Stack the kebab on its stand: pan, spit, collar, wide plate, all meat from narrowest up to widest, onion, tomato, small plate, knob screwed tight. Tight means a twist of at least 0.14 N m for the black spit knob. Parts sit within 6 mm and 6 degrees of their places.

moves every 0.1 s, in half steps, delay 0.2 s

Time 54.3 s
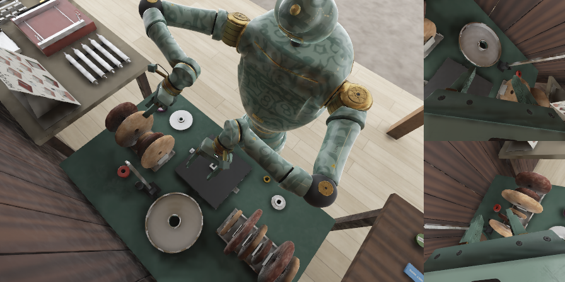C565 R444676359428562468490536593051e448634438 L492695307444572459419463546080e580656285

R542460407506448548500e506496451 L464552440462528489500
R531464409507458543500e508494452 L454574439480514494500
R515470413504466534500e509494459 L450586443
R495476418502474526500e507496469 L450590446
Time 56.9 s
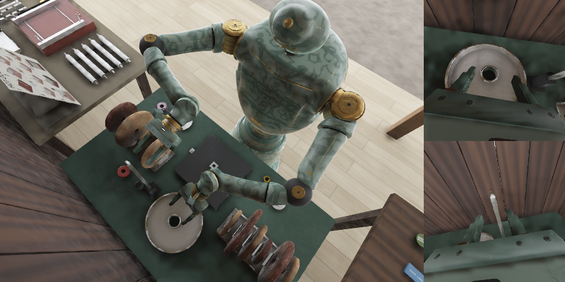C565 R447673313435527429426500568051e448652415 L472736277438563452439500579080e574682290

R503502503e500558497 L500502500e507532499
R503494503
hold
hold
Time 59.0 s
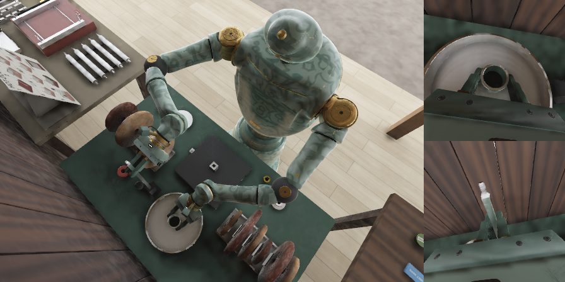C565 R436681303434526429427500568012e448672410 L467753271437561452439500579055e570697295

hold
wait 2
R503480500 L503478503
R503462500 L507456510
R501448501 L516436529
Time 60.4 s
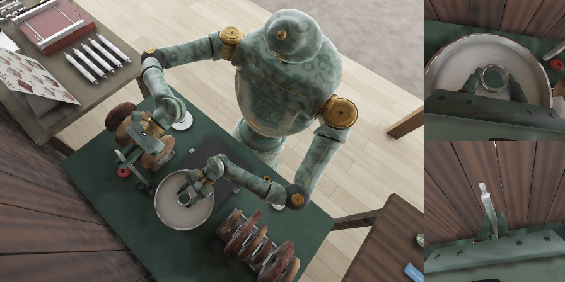C565 R436657303434526429427500568012e448661408 L478733291437561452439499579055e578696289

R503442503 L501494501
R503464503497500503500
hold
hold
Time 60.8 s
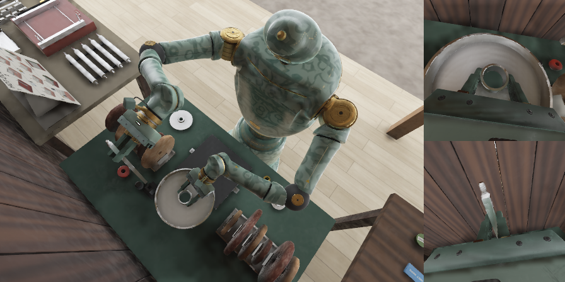C565 R436644303435526429426501568012e449653407 L478732292437561452439500579055e578696289

hold
R503496503500500500500
hold
R501496501500500500500
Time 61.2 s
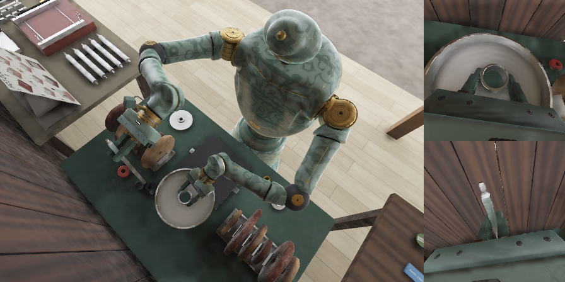C565 R436643303435525429426501568012e449652406 L478732292437561452439500579055e578696289

L503494503
hold
hold
R503496503
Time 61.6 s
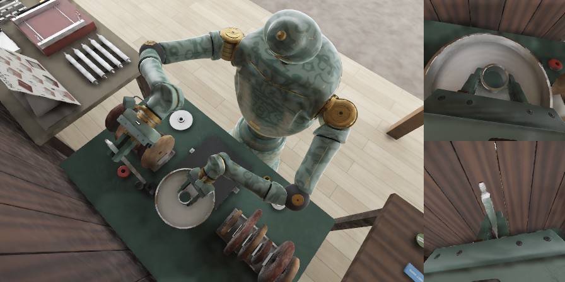C565 R435643303435525429426501568012e449652406 L478732292437561452439500579055e578696289

hold
R503496503500500500500 B496500500
B485499500
B470499500
B457499501
B449499501
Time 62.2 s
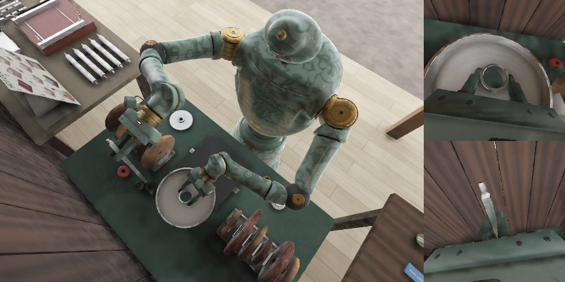C565 R436644304435526429426501568012e451652409 L479733293437562452439499579055e580696291

B445499500
B446499500
B453499501
B464499501
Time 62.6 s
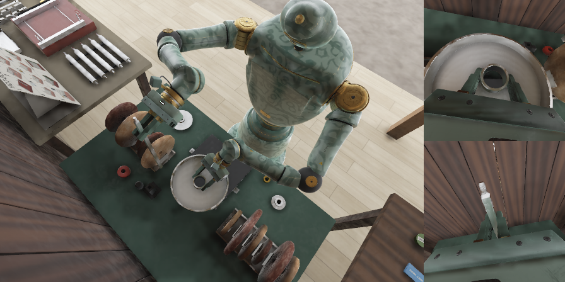C565 R452643321435526429426501568012e465652424 L494732310437561452439499579055e594696307

B479500500
hold
hold
hold
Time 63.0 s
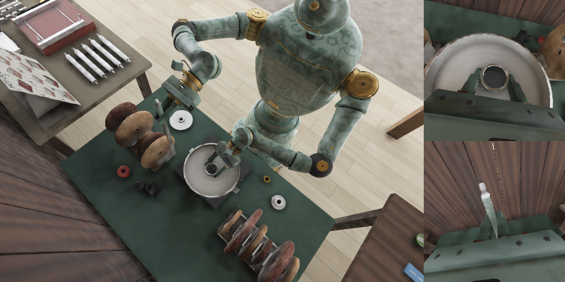C565 R463643333435525429426501567012e475652436 L505731322437561452439500579055e604696319

hold
L504496510499508501500
L504502516500518500500
R501498501 L506504522500526500500
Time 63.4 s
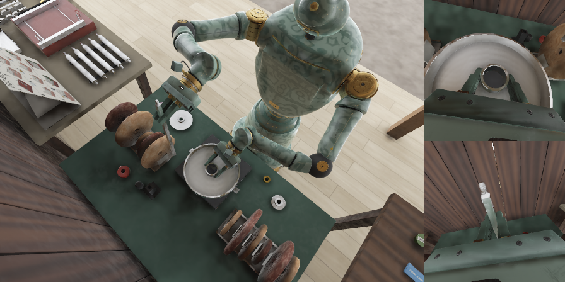C565 R462643333435526429426501568012e475652436 L505732321437561452439500579055e605696319

L507504526499530501500
L509504527499532501500
L506504527500532500500
L505504523500524500500
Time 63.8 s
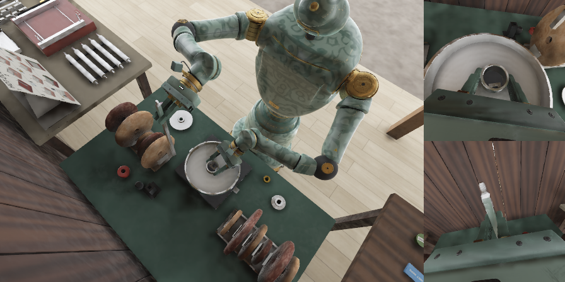C565 R462643332435526429426501567012e475652436 L506734326430561464454500589055e609694316

L506502516500516500500
L505498512500510500500
hold
hold
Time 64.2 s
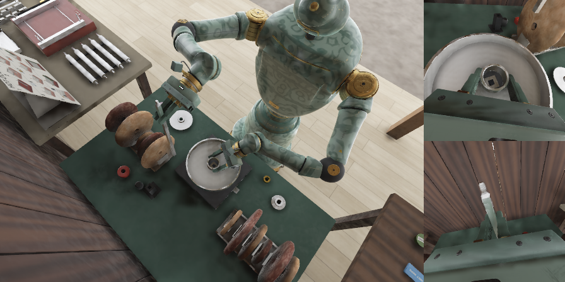C565 R462643332435526429426501568012e475652436 L506735330424562478472500596055e613692313

hold
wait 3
L503498497
L505504493
L504512496
